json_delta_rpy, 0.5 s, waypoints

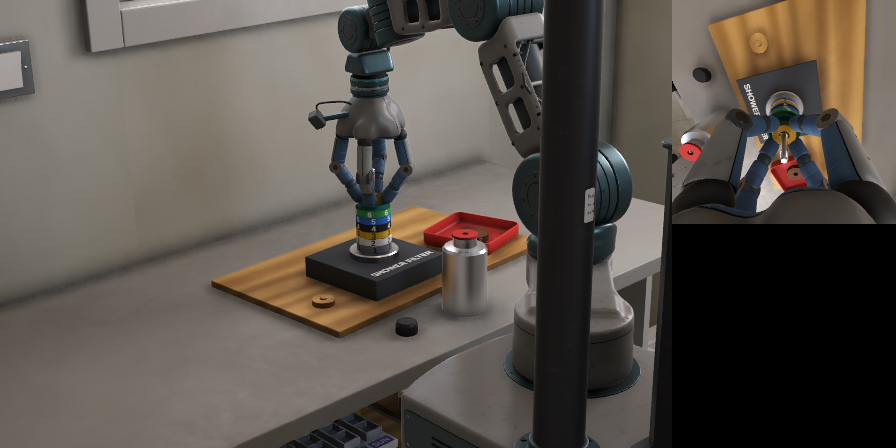R 594 -151 156, 0 0 -100, 61 -80 0, 24, tips 0 -21 157, 23 0 158, 0 22 157, -22 0 158. Base. Camera -704 939 702, 74 -58 -33, -62 -78 -3

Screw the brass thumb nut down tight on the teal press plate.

{"arm": {"position": {"x": 0.2, "y": 0.0, "z": -0.3}, "rotation": {"roll": 0.1, "pitch": -0.1, "yaw": -61.1}, "grip": 0.06, "thumb": {"thumb_x": 0.0, "thumb_y": 14.6, "thumb_z": -6.9}, "index": {"index_x": -22.6, "index_y": 0.0, "index_z": -12.5}, "middle": {"middle_x": 0.0, "middle_y": -19.5, "middle_z": -10.2}, "ring": {"ring_x": 23.2, "ring_y": 0.0, "ring_z": -12.9}}}
